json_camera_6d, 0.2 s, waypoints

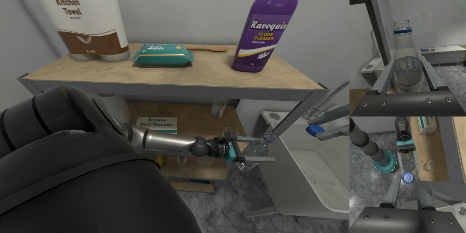R 349 30 286, -45 51 73, 29 -69 66, 31. L 310 115 412, 100 5 1, -3 72 -69, 61. Head 49 46. Camera 1479, 0 -69 -72
{"right": {"position": [0.349, 0.030, 0.286], "rotation": [-0.844, -0.510, -0.165, 0.288, -0.691, 0.663], "gripper": 0.031}, "left": {"position": [0.310, 0.115, 0.412], "rotation": [0.040, -0.688, -0.724, -0.031, 0.724, -0.689], "gripper": 0.061}, "head": [0.852, 0.803]}

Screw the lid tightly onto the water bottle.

{"right": {"position": [0.370, 0.039, 0.287], "rotation": [-0.858, -0.472, -0.202, 0.228, -0.702, 0.674], "gripper": 0.024}, "left": {"position": [0.334, 0.121, 0.387], "rotation": [0.047, -0.684, -0.728, -0.161, 0.714, -0.681], "gripper": 0.051}, "head": [0.852, 0.803]}
